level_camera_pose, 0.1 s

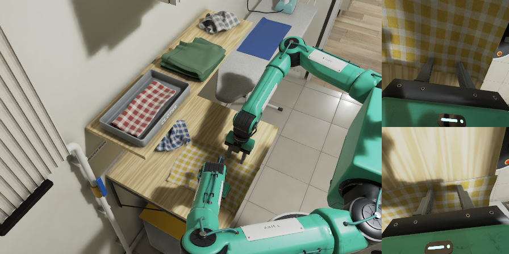R 184 1094 736, -7 99 -12, 87 0 -50, 50. L 83 1093 561, 6 99 12, 87 1 -50, 50. Base. Camera 1110, -1 77 64, 100 1 0
R546774434493599488587500450050 L521773390506599512587501450050 B500500500

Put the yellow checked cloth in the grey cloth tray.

R546775434 L521774390
